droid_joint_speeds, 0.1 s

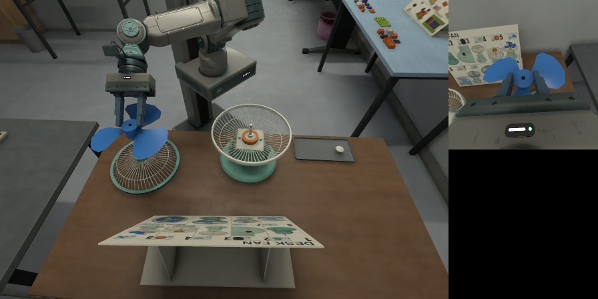R joints 10 56 -93 98 111 66 103, 415 -567 1042, 59 -59 -55, -71 -71 0, 42. Torso joints 393. Base. Camera 873 -643 1430, -46 39 -79, 68 74 -3

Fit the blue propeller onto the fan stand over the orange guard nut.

[-0.70, -0.12, -0.34, 0.61, -0.06, 0.03, -0.20, 0.71, -0.003, 0.000, 0.000, 0.00]
